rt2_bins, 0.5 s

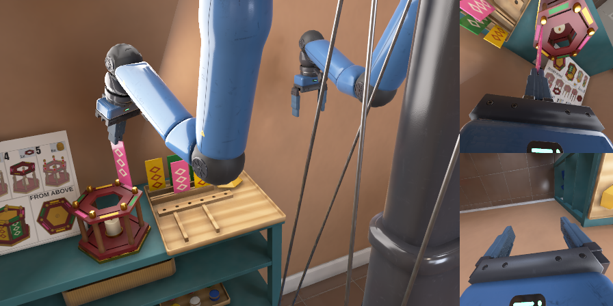R 554 -264 1018, 0 0 -100, 0 100 0, 94. L 496 380 1087, 37 19 -91, -46 89 0, 2. Base. Camera -410 458 1450, 82 -36 -44, -42 -91 -5

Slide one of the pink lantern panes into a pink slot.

0 128 128 128 128 128 128 0 128 128 111 128 128 128 255 128 128 128
